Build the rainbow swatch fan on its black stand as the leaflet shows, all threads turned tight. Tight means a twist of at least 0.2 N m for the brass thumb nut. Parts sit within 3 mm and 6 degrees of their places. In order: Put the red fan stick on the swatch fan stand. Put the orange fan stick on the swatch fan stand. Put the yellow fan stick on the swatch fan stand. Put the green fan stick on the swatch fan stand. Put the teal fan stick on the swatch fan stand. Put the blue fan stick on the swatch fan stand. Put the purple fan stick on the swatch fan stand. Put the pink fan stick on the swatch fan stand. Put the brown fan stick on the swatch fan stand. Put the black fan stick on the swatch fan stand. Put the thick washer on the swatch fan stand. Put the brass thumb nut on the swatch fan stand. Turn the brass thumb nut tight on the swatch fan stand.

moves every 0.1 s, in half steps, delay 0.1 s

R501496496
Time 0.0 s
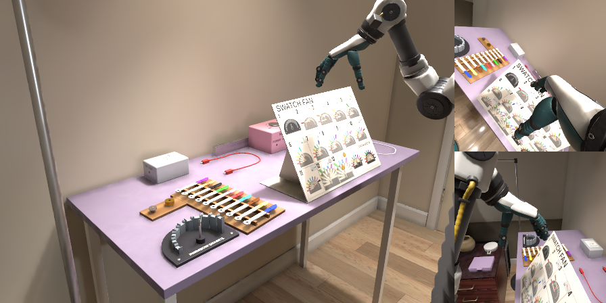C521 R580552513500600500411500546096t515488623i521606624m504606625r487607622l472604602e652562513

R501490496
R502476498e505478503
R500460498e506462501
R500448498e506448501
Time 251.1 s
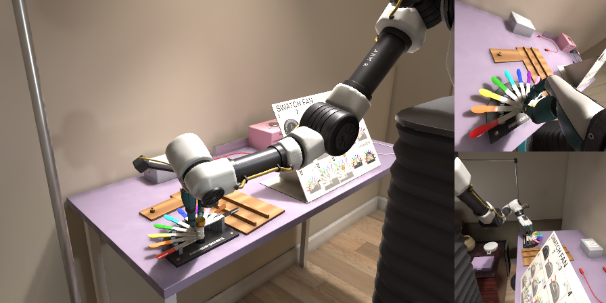C521 R481616437499600500512500599005t518538623i522549622m508567626r490543556l478542551e555561439

Rt500497499i500503500m500503499
R511498503t500496499i500506500m500505499
R513498503t498487501i501517503m499509499r500499502l500499501
R517498502t497487502i502523504m499506500r500498506l501498505
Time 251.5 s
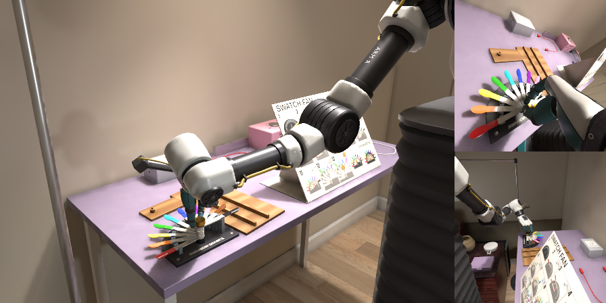C521 R481616437499600499513501599015t518532623i522552621m508572626r490543556l478542551e555560438

R519498501i502526504m499500500r500498504l500499504
Rt498496501i500513502m499496500r500497504l500499503
Ri500501500r500498504l501498503
Ri500496500l501498503
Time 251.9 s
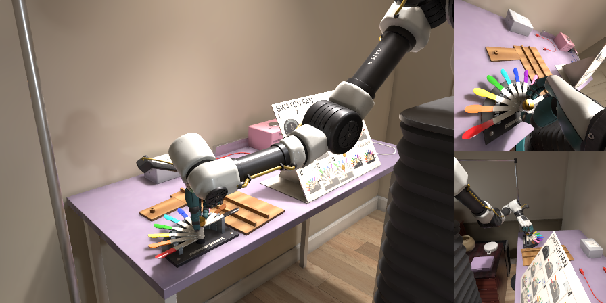C521 R483616438500600500513500599037t516522624i524576625m506572625r490540561l478540555e556561439

hold
Ri500498500r500501502l500500502
hold
R504496501l500501501
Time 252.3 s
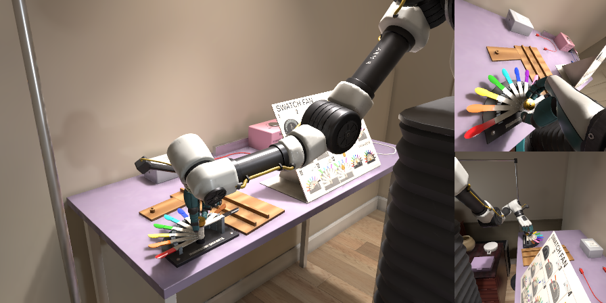C521 R483616437500600500513500599034t515522625i524571625m506572625r490540565l479538559e555560438

Rl500501501
Rr500500501
R504496501
hold
hold
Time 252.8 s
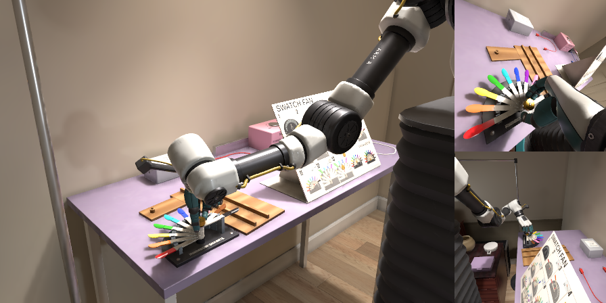C521 R483616438500600500513500599034t515522625i524571625m506572625r490540566l478539560e556561439

hold
R504494499500484500500
R504494499500466500500
R504496499500436500500
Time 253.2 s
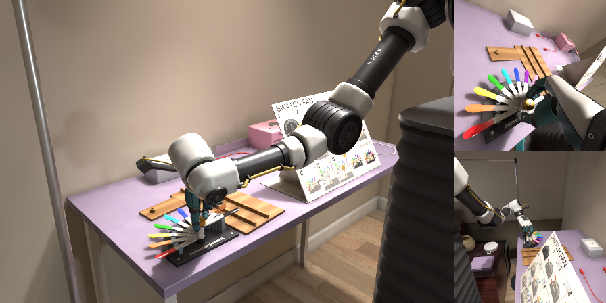C521 R483616437500600500507500600034t515522625i524571625m506572625r490540566l478539560e558563440

R504498499500414500500
R506498500501406502500
R506496500501414502500
R504496501501436502500
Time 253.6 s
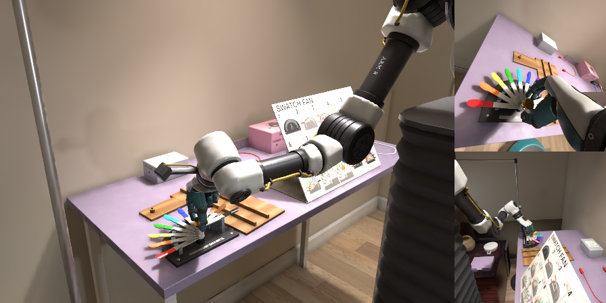C521 R484616437500600500453500588034t515522625i524571625m506572625r490540566l478539560e570573450

R502496499500460500500
R501498498500482500500
hold
hold
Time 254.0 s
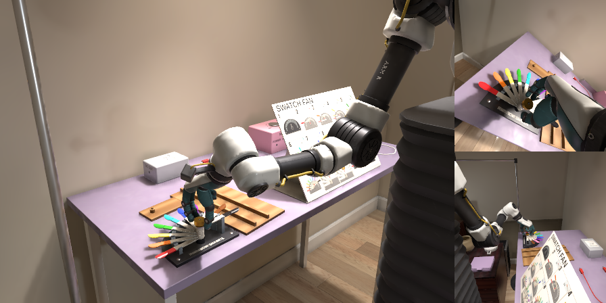C521 R484616437500600500433500574034t515522625i524571625m506572625r490540566l478539560e573574453

hold
hold
Rt500506500i500496500m500495500
hold
R502496499i500496500m500495500
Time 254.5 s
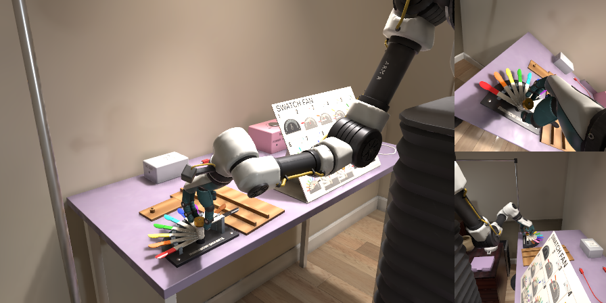C521 R484616437500600500433500574027t515526625i524568625m506568625r490540566l478539560e573574453

Rt500505500i500496500m500495500
Rt500505500i500496500m500495500
Ri500496500m500495500
Rt500506498i499498499m500497498r500500499
